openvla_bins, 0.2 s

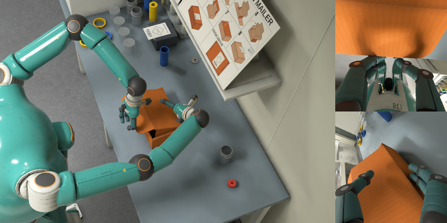R 13 -20 1852, -46 -20 87, 72 48 50, 78, tips 0 -47 145, 12 46 146, -12 50 147. L -161 48 1766, -21 59 78, 43 78 -47, 21, tips 0 19 145, 12 -19 147, -12 -18 147. Base. Camera 1662, 4 -53 -85

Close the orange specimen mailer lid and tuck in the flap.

128 128 128 128 128 128 153 128 128 128 128 128 128 128 128 128 138 127 135 132 135 123 43 128 128 128 128 128 128 128 128 128 128 128 128
